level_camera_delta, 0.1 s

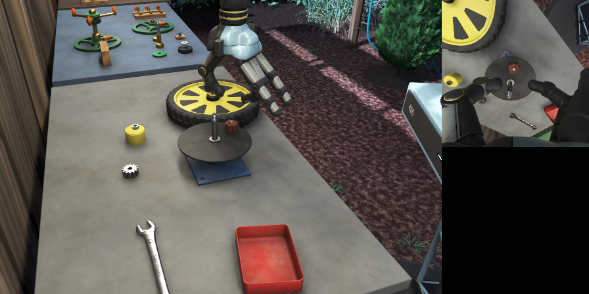R 26 408 841, 0 100 -1, 84 -1 -54, 48, tips 0 -36 158, 30 124 157, 0 34 161, -30 125 157. Camera 563, 0 54 84, 100 0 0

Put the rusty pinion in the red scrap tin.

R500527501500501500501t500500500i500500501m500500500r500500500
